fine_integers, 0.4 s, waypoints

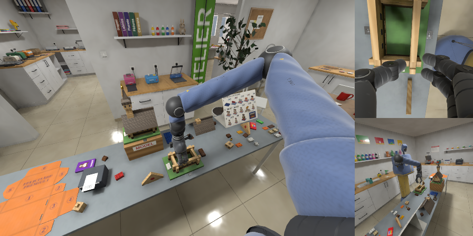R 549 -132 144, -3 -4 -100, -98 -17 4, 28, tips 0 -26 176, 15 24 178, -15 25 178. Base. Camera 140 -26 769, 77 -18 -61, -23 -97 0
54851,-13200,14401,23650,-19857,87,2765,0,-2552,17618,1517,2440,17771,-1517,2486,17764,0,0,0

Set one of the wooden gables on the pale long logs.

52175,3057,13426,23084,-19438,1145,2897,0,-2679,17672,1517,2495,17848,-1517,2555,17863,-2,-5,-3
